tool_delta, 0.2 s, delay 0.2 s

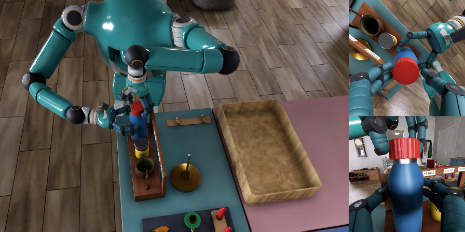R -88 919 709, 100 1 -6, -6 -1 -100, 61, tips 0 -40 145, 12 37 146, -12 37 146. L -81 839 713, -2 100 1, -77 -2 64, 58, tips 0 38 146, 12 -37 147, -12 -37 147. Base. Camera 1069, 5 78 63, 100 -6 0

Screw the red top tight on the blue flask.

R500500500500500500485t500526494i500479496m500479496 L501500500500500404501t500500500i500500500m500500500 B500500500
